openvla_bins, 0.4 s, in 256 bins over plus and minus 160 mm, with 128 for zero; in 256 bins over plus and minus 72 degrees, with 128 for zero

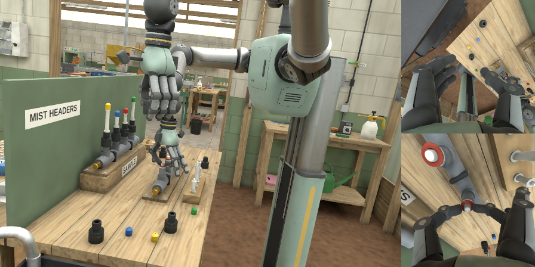R -140 121 1092, -14 97 20, 85 22 -48, 18, tips 0 -20 129, 23 91 139, 0 16 130, -23 82 143. L -114 -55 696, -11 97 22, -58 -25 77, 47, tips 0 33 144, 23 -31 147, 0 -31 147, -23 -31 147. Base. Camera 483, 12 -97 -22

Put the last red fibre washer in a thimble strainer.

129 118 126 128 130 128 56 128 123 128 128 129 127 128 133 128 128 129 127 84 189 145 136 60 112 95 128 128 128 128 128 128 128 128 128 128 128 128 128 128 128
